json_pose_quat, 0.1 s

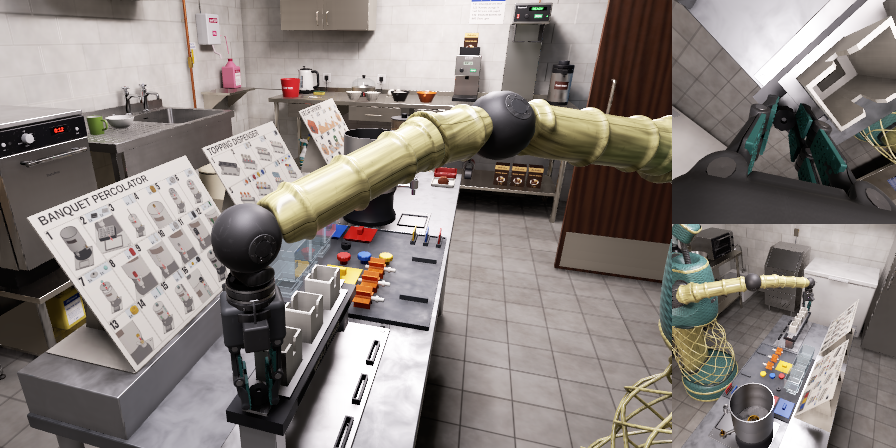R 858 343 151, 0 0 -100, -89 -46 0, 26. Base. Camera 642 829 614, 19 -91 -38, -98 -21 0
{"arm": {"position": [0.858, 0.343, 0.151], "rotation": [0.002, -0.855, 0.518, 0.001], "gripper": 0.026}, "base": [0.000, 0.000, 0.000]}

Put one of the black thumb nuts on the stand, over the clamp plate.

{"arm": {"position": [0.858, 0.344, 0.149], "rotation": [-0.001, -0.755, 0.656, 0.002], "gripper": 0.016}}
